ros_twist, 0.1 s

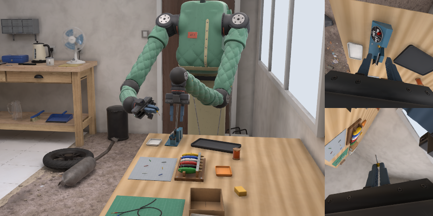R 1026 -9 168, 59 80 7, -70 47 55, 7. L 928 65 106, 26 3 -96, -9 100 0, 36. Camera 2704 565 585, -93 -30 -22, -31 95 0

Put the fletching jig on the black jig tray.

right_twist: {linear: {x: 0.000, y: 0.001, z: 0.000}, angular: {x: 0.00, y: 0.00, z: 0.00}}
right_gripper: {position: 0.000}
left_twist: {linear: {x: -0.001, y: 0.001, z: -0.038}, angular: {x: -0.04, y: 0.00, z: 0.00}}
left_gripper: {position: 0.026}
